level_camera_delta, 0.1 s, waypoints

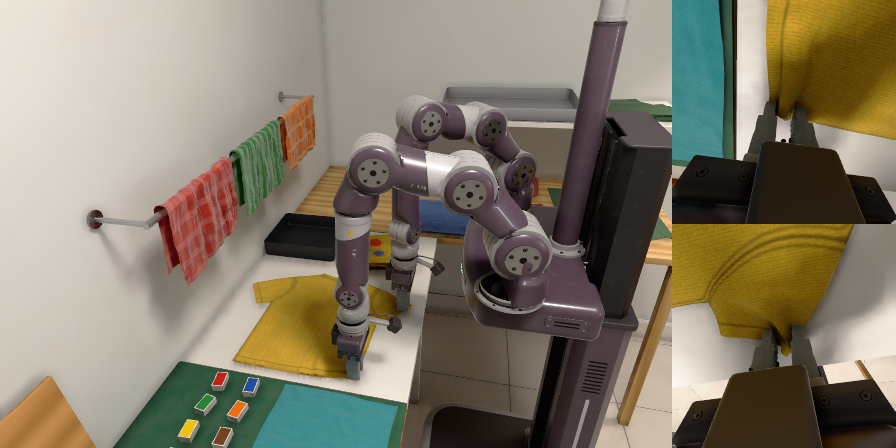R 142 791 1005, 0 100 0, 28 0 96, 19. L 5 791 774, 0 100 0, 27 0 96, 19. Base. Camera 1565, -2 48 88, 100 5 0

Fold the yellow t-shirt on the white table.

R500502500501500500499 L500502500500500501499 B500500500
